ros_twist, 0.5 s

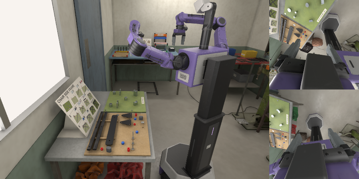R 357 -38 493, 0 0 -100, 0 -100 0, 94. L 360 376 436, -23 1 -97, -10 -99 2, 94. Base. Camera -743 992 702, 80 -43 -41, -47 -88 1

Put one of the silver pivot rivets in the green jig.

right_twist: {linear: {x: 0.000, y: 0.000, z: 0.000}, angular: {x: 0.00, y: 0.00, z: 0.00}}
right_gripper: {position: 0.094}
left_twist: {linear: {x: -0.097, y: 0.027, z: -0.153}, angular: {x: -0.24, y: 0.84, z: -0.15}}
left_gripper: {position: 0.094}
cmd_vel: {linear: {x: 0.000, y: 0.000}, angular: {z: 0.000}}
